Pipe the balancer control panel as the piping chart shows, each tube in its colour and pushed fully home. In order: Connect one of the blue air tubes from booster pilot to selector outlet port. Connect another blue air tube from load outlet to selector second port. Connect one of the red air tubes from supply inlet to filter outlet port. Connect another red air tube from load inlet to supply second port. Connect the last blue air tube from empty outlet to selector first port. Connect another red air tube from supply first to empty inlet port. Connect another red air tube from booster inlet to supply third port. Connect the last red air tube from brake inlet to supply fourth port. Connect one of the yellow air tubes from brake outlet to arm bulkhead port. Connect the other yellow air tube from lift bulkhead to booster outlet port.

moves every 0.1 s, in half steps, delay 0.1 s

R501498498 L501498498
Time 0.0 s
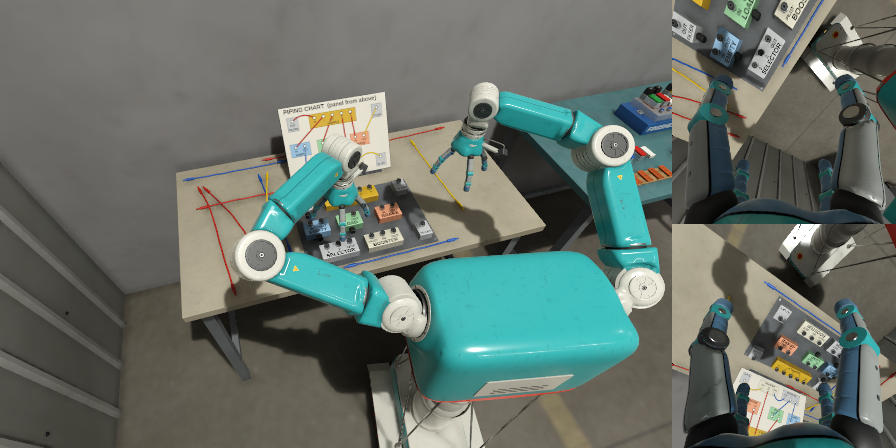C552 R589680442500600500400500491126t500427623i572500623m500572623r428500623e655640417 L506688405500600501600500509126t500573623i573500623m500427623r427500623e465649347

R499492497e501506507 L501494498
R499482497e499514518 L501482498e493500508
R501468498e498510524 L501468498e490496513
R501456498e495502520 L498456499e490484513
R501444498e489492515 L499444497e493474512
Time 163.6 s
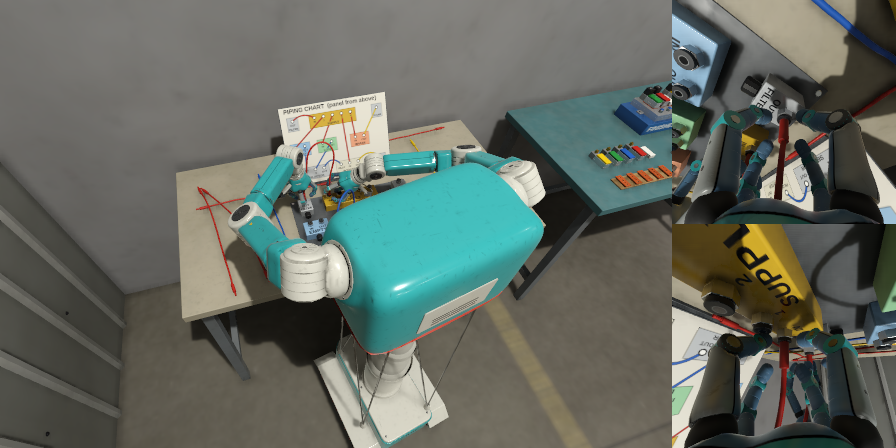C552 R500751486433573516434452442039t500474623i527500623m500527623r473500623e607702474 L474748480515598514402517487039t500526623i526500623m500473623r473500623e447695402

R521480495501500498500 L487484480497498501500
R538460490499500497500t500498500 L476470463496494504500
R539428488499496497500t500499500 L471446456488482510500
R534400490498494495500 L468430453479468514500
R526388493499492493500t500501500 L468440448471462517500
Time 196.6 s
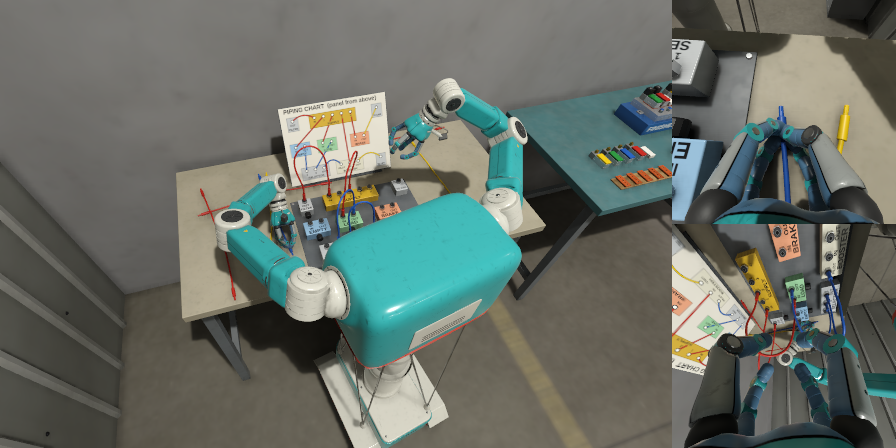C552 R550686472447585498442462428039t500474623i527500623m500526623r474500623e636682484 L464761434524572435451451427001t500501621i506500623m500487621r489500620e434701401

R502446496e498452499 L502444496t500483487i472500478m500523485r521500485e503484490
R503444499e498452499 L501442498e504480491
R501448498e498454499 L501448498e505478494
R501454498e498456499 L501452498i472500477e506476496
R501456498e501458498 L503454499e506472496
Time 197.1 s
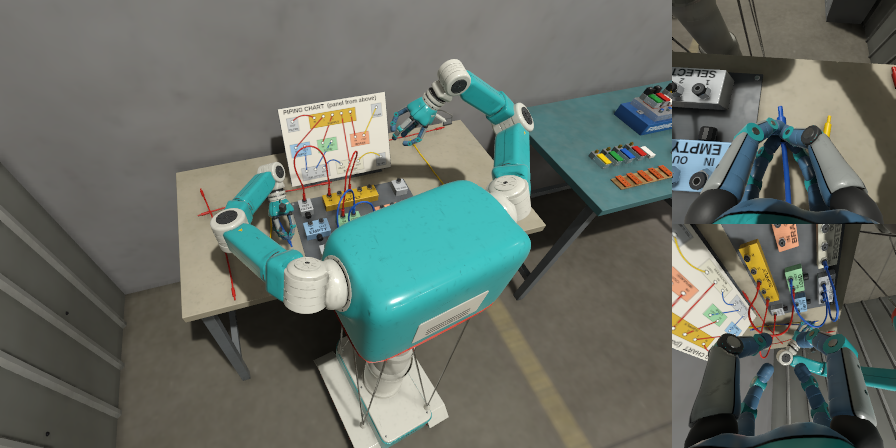C552 R550672472447585498442462428039t500474623i527500623m500526623r474500623e635669483 L464747434524573436452451427001t500501621i507500623m500486621r489500620e435695398

R501456498e501458498 L503456499e505466498
R501456498e500458500 L501456498e504460500
R501460498e501460498 L499460497e504458500
R502470496e503468499 L501470498e504464502
R502484496 L501484498
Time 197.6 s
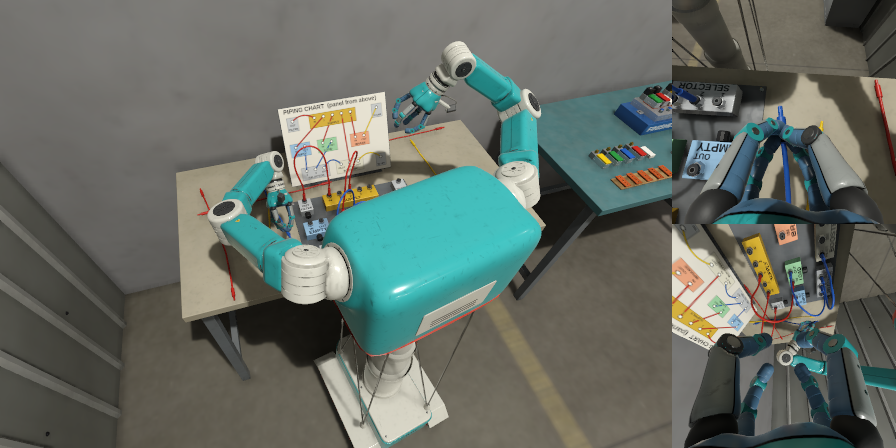C552 R550662472447585498442462428039t500474623i527500623m500526623r474500623e636659483 L464737434524573435452451427001t500501621i507500623m500486621r489500620e436685398

R501496498
hold
hold
hold
hold
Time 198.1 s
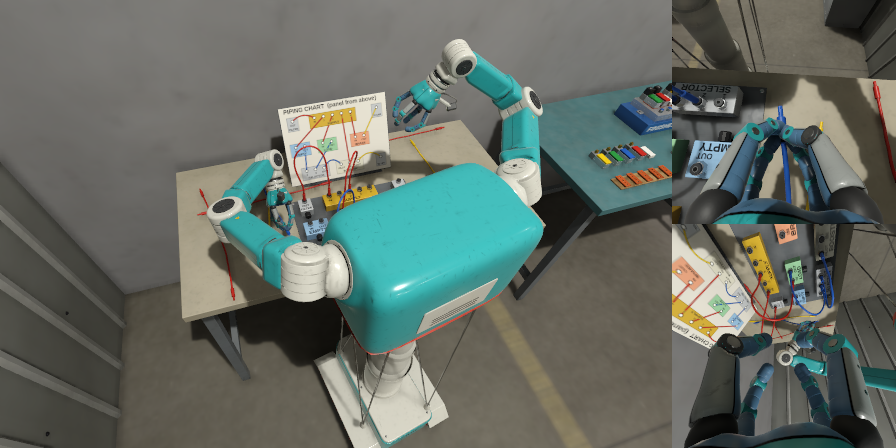C552 R550662472447585498442462428039t500474623i527500623m500526623r474500623e636659483 L464737434524573435452451427001t500501621i507500623m500486621r489500620e436685398

R501496498
hold
hold
hold
hold
hold
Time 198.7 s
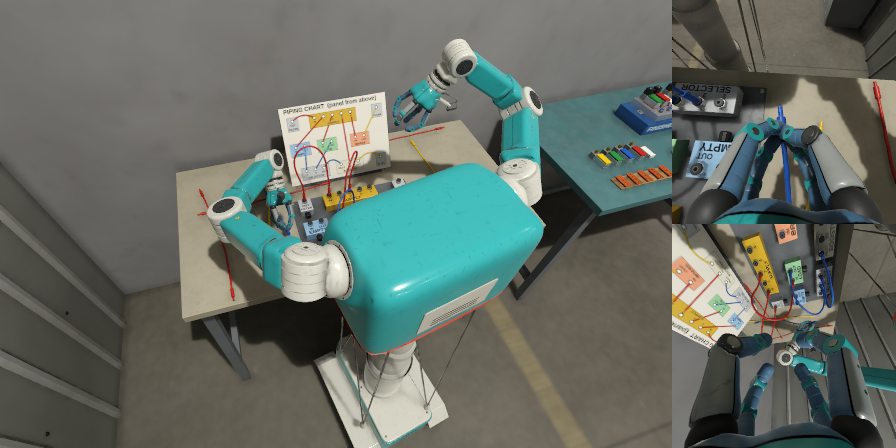C552 R550662472447585498442462428039t500474623i527500623m500526623r474500623e636659483 L464737434524573435452451427001t500501621i507500623m500486621r489500620e436685398

R481506493 L501466498502502501500e491478500
R459518488 L497432496506506501500e477448497
R437526484 L485402490520520505500e457404487
R424530482501500503500 L473388482531534509500e447372471
R419534479 L466384479539542506500t500481486i470500475m500525483r523500483
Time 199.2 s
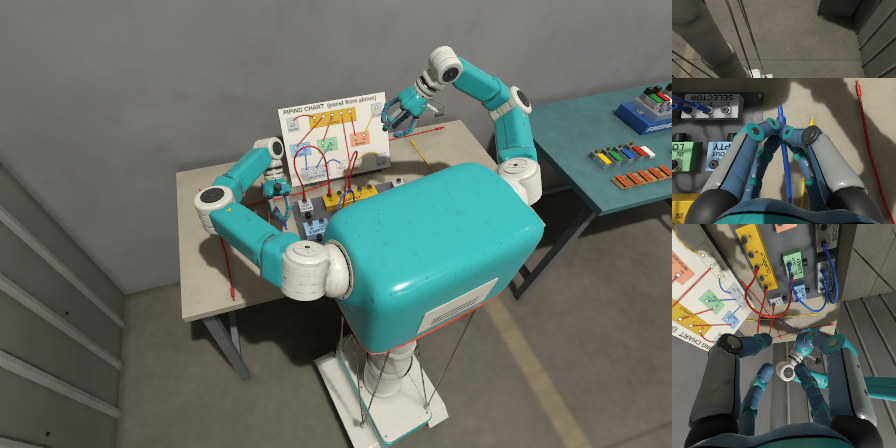C552 R538668470447585498442462428039t500474623i527500623m500526623r474500623e625661486 L460719432512582444443459429001t500501621i507500623m500486621r489500620e427666395

R420534478 L466390479543544504500t500479483i468500471m500528479r526500479e460364442
R420534478 L466394483544544502500t500480484i469500473m500527480r525500481e469368433
R420534476501500503500 L468392488544544497500t500482486i470500475m500525482r523500483e473404424
R422536472 L470394496544544493500t500483487i472500477m500524484r522500485
R423536470501502503500 L471392499543544490500r521500485
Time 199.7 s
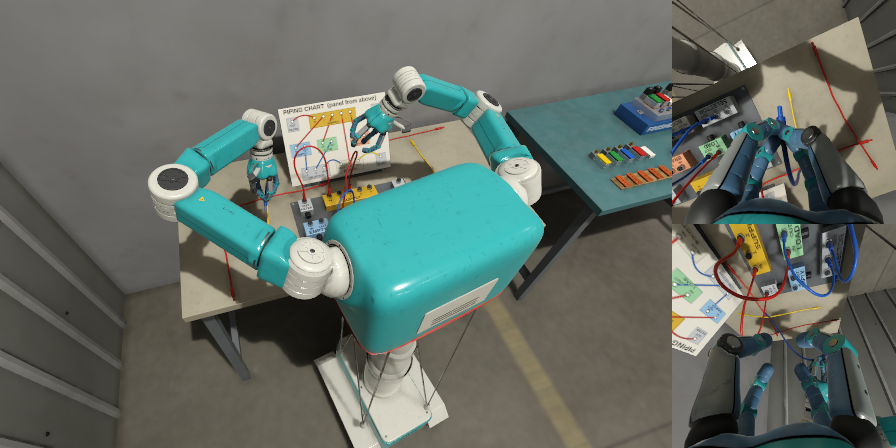C552 R516678464446584498443462428039t500474623i527500623m500526623r474500623e605665486 L451691430496598480417486446001t500500621i507500623m500486621r489500620e418639376

R424538469 L474390494542544488500
R426538465501500503500 L480390486542544483500
R427538463 L486392475541544480500t500482486i470500475m500525482r523500483
R430536465501500503500 L487398469538542479500
R448526474 L491422473528532480500t500479483i467500471m500528479r526500479
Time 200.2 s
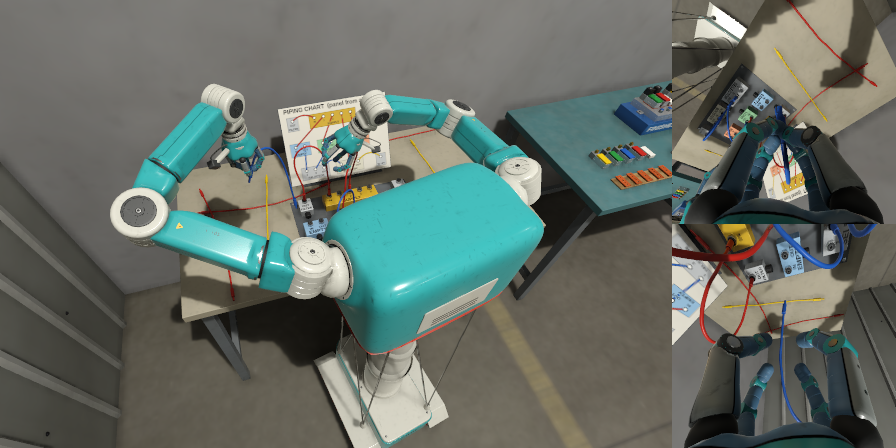C552 R495689455445583499443461428039t500474623i527500623m500526623r474500623e587669482 L446663426511598518402514484001t500500621i507500623m500486621r489500620e414633353

R468516484 L496450482518522487500t500480484i468500472m500527480r525500480
R486506493 L499474493t500483487i472500477m500524484r521500485
L501490498
hold
hold
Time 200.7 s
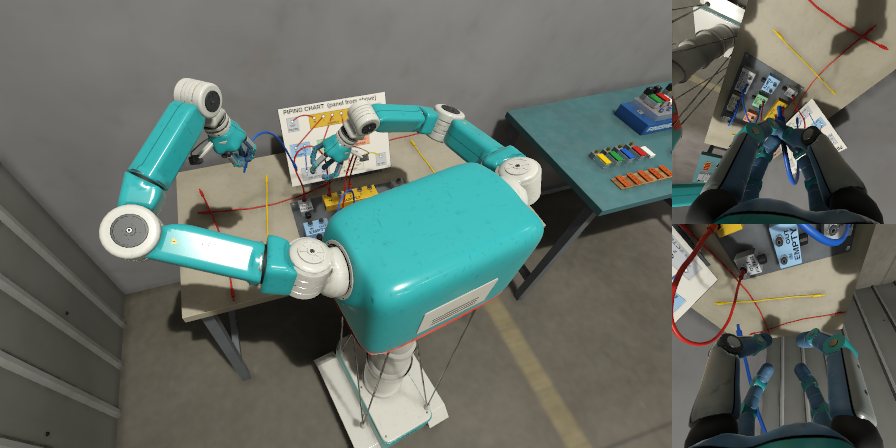C552 R491691453444583499443461428039t500474623i527500623m500526623r474500623e583670480 L445656424519595524402520495000t500500621i507500623m500486621r489500620e414632348

hold
hold
B497500504
B487500517
B474500533
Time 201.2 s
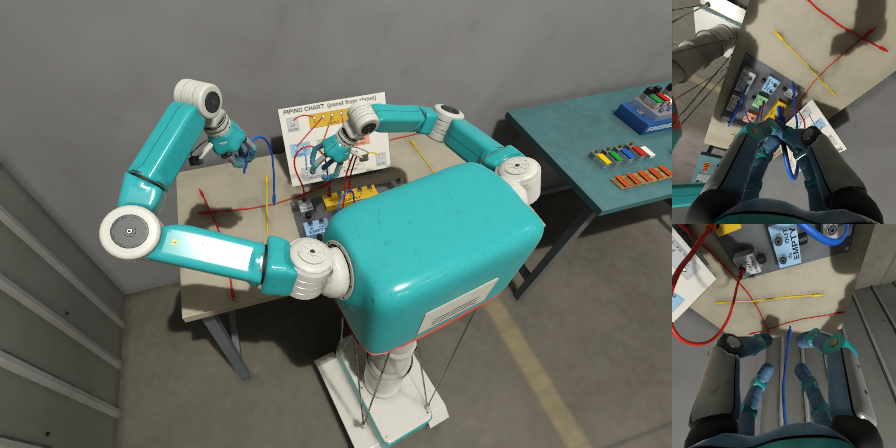C552 R489692451445583497445461426039t500474623i527500623m500526623r474500623e581670479 L445657421518596524402520492000t500500621i507500623m500486621r489500620e416632341

R504494484 L505492482503500499500 B465501540
B463503544
B467504545
B479504537
hold
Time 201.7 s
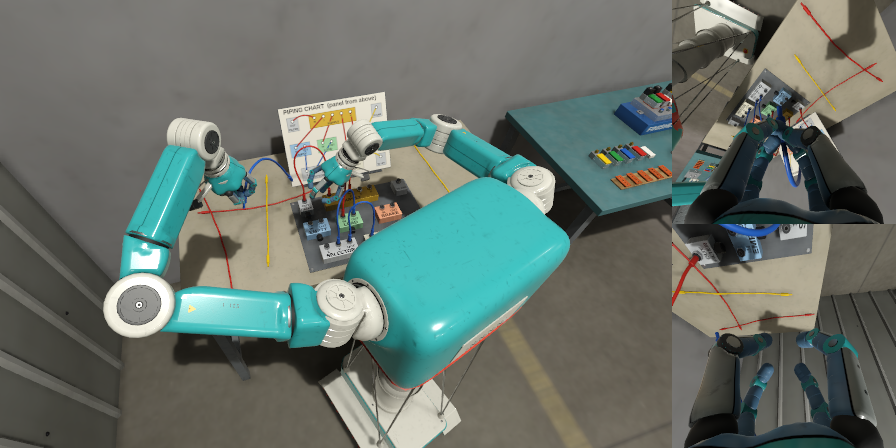C552 R490691426445583491455461420039t500474623i527500623m500526623r474500623e576671468 L449656390515595527404521480000t500500621i507500623m500486621r489500620e430632310

hold
R501498506 L501498508
hold
R505494494
hold
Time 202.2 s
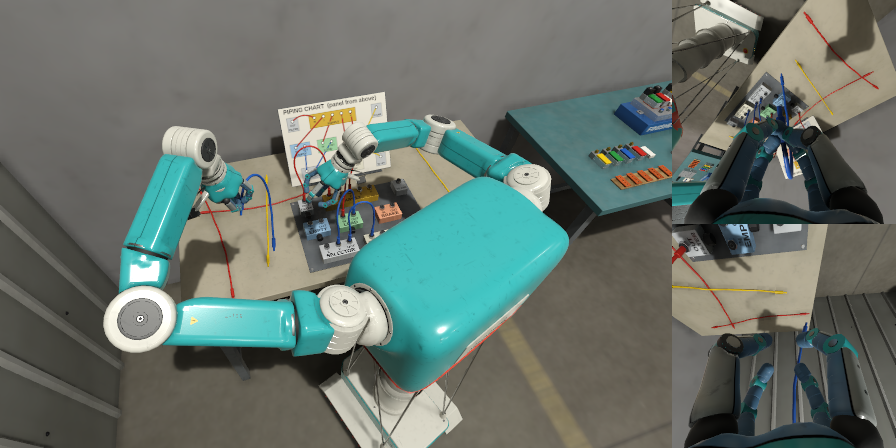C552 R488691425445583490456461419039t500474623i527500623m500526623r474500623e575670468 L449656389515595527405521478000t500500621i507500623m500486621r489500620e431632308

hold
B500500500
hold
hold
hold
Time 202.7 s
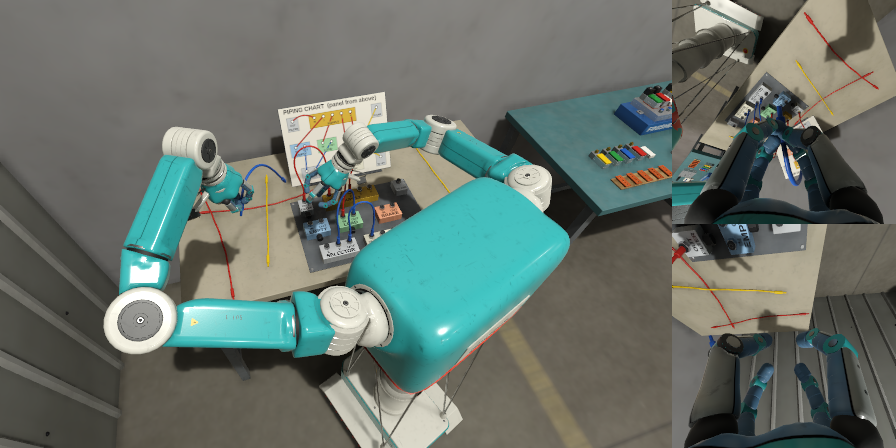C552 R489691425445583490456461419039t500474623i527500623m500526623r474500623e575670467 L449656389515595527405521478000t500500621i507500623m500486621r489500620e431632308

hold
hold
hold
hold
hold
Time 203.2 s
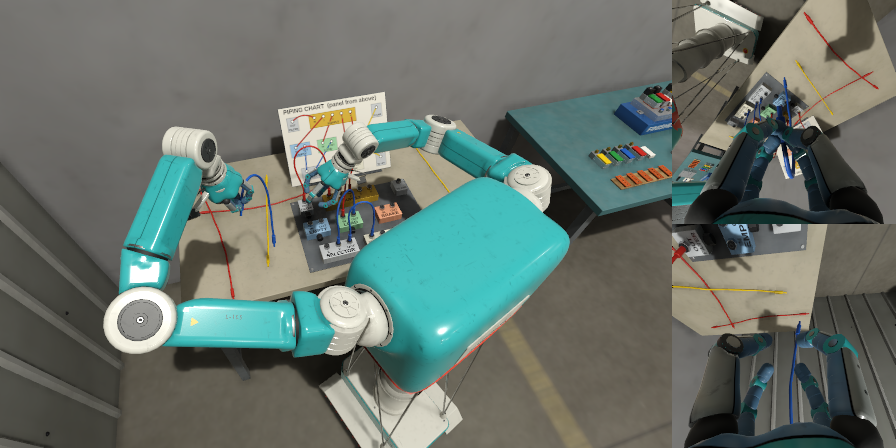C552 R488691425445583489456461419039t500474623i527500623m500526623r474500623e575670468 L449656389515595527405521478000t500500621i507500623m500486621r489500620e431632308

hold
hold
hold
hold
hold
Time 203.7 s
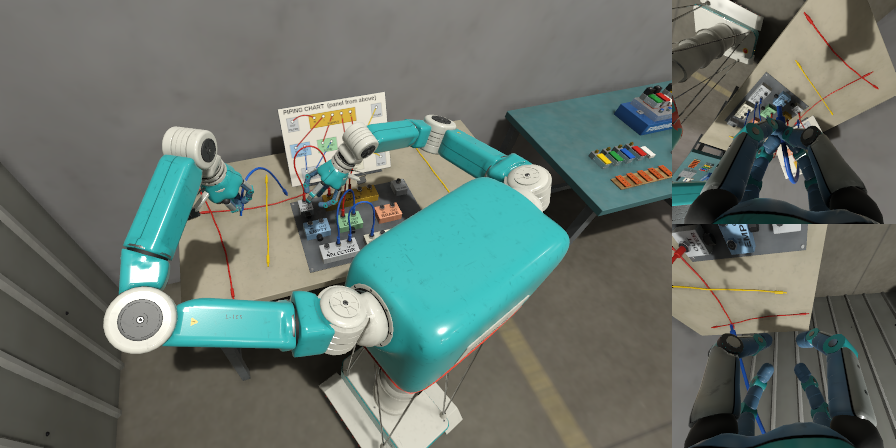C552 R488691425445583489456461419039t500474623i527500623m500526623r474500623e575670468 L449656389515595527405521478000t500500621i507500623m500486621r489500620e431632308

hold
hold
hold
hold
hold
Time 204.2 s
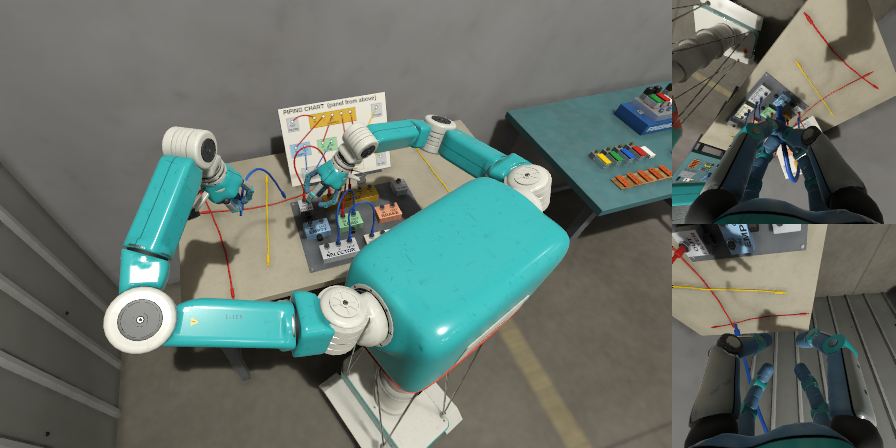C552 R488691425445583489456461419039t500474623i527500623m500526623r474500623e575670468 L449656389515595527405521478000t500500621i507500623m500486621r489500620e431632308

hold
hold
hold
hold
hold
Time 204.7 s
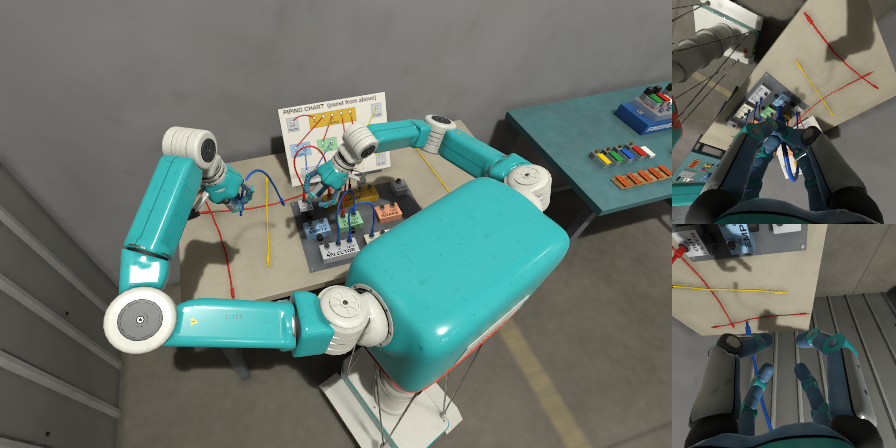C552 R488691425445583489456461419039t500474623i527500623m500526623r474500623e575670468 L449656389515595527405521478000t500500621i507500623m500486621r489500620e431632308

hold
hold
hold
hold
hold
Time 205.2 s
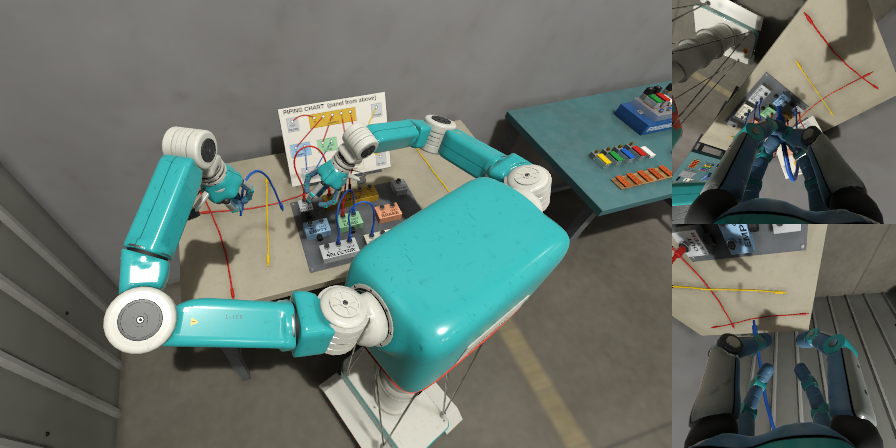C552 R488691425445583489456461419039t500474623i527500623m500526623r474500623e575670468 L449656389515595527405521478000t500500621i507500623m500486621r489500620e431632308

hold
hold
hold
hold
hold
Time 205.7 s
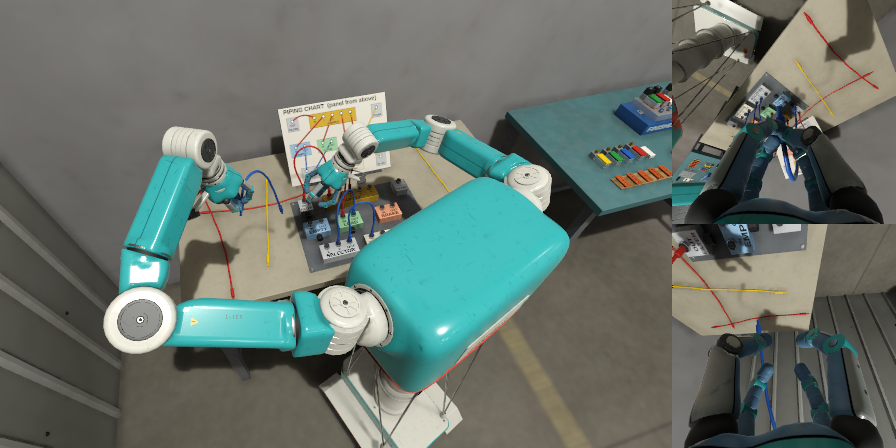C552 R488691425445583489456461419039t500474623i527500623m500526623r474500623e575670468 L449656389515595527405521478000t500500621i507500623m500486621r489500620e431632308

hold
hold
hold
hold
hold
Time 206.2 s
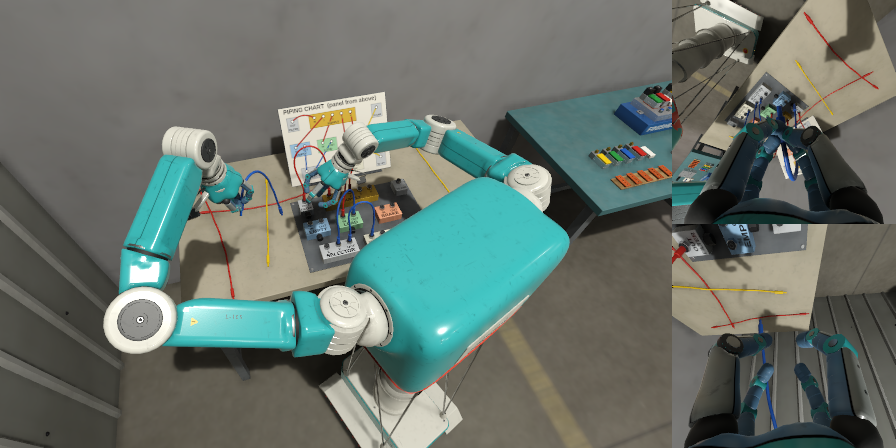C552 R488691425445583489456461419039t500474623i527500623m500526623r474500623e575670468 L449656389515595527405521478000t500500621i507500623m500486621r489500620e431632308

hold
hold
hold
hold
hold
hold
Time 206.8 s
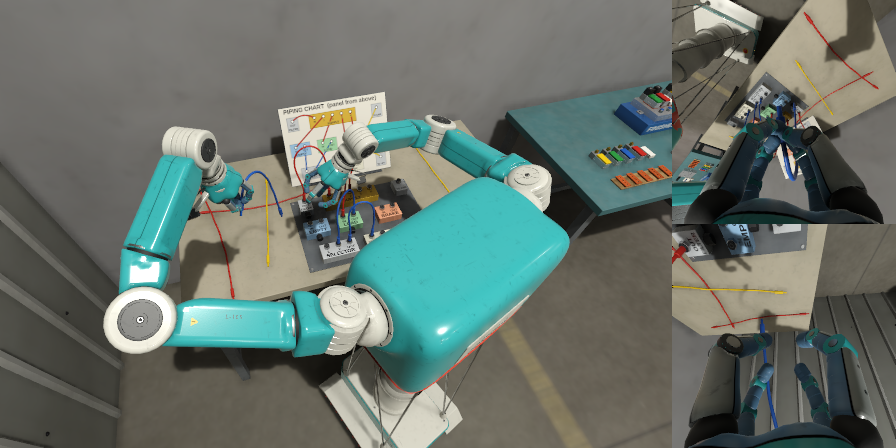C552 R488691425445583489456461419039t500474623i527500623m500526623r474500623e575670468 L448656389515595527405521478000t500500621i507500623m500486621r489500620e431632308

hold
hold
hold
hold
hold
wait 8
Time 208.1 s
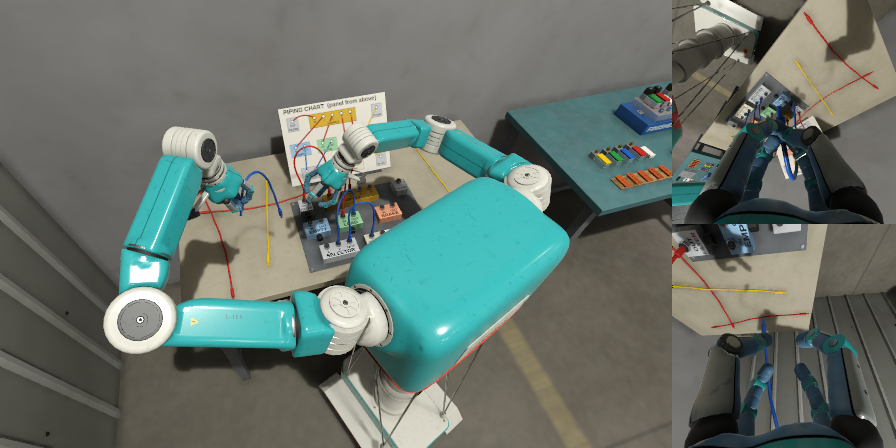C552 R488691425445583489456461419039t500474623i527500623m500526623r474500623e575670468 L449656389515595527405521478000t500500621i507500623m500486621r489500620e431632308

hold
hold
hold
hold
hold
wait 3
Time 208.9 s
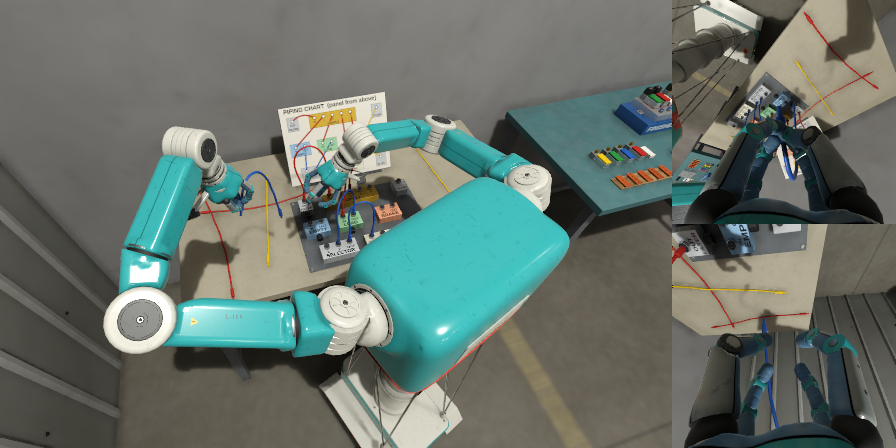C552 R488691425445583489456461419039t500474623i527500623m500526623r474500623e575670468 L449656389515595527405521478000t500500621i507500623m500486621r489500620e431632308

hold
hold
hold
hold
hold
